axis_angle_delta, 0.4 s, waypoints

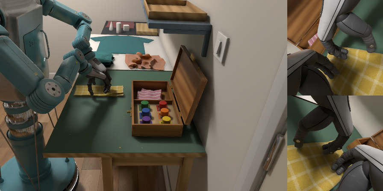R 392 17 25, 0 0 -100, 90 45 0, 50, tips 15 14 124, 21 79 125, 4 79 125. L 389 99 26, 0 0 -100, -92 40 0, 51, tips 15 -14 125, 21 -80 125, 4 -80 125. Base. Camera 532 -979 583, 7 86 -50, 100 -6 5

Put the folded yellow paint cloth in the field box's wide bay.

right position: 0.0 0.0 -1.3; rotation: 0.74 -0.55 0.39 0.1; gripper: 5.0; thumb: 0.0 0.0 0.0; index: 0.0 0.1 0.0; middle: 0.0 0.1 0.0
left position: 0.0 -0.1 -1.4; rotation: -0.34 -0.94 -0.09 0.1; gripper: 5.0; thumb: 0.0 0.0 0.0; index: 0.0 -0.1 0.0; middle: 0.0 -0.1 0.0
base: 0.0 0.0 0.0
